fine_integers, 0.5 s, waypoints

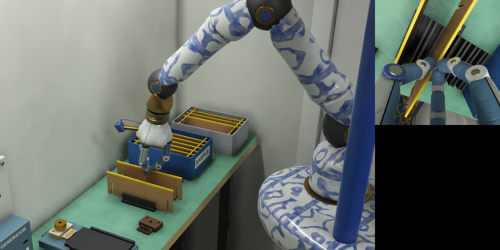R 464 266 89, 16 6 -99, 36 -93 0, 1, tips 0 -10 147, 6 4 146, -6 4 146. Base. Camera -520 1029 808, 67 -61 -43, -67 -74 2
46443,26633,8909,-30480,-5683,-2621,85,0,-1037,14652,647,421,14609,-581,423,14629,0,0,0

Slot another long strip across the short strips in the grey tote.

47302,24445,18164,-30419,-5680,-2812,0,0,44,14117,-718,-441,13804,664,-364,13753,6,6,0
